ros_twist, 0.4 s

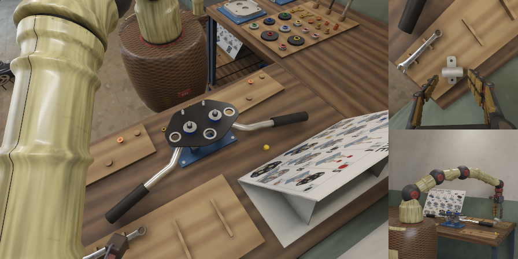R 780 -355 923, 0 0 -100, 60 80 0, 80. Camera 807 -197 1422, -54 20 -82, 43 90 -7

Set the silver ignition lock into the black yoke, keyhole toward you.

twist: {linear: {x: -0.003, y: 0.005, z: 0.000}, angular: {x: 0.00, y: 0.00, z: 0.00}}
gripper: {position: 0.080}
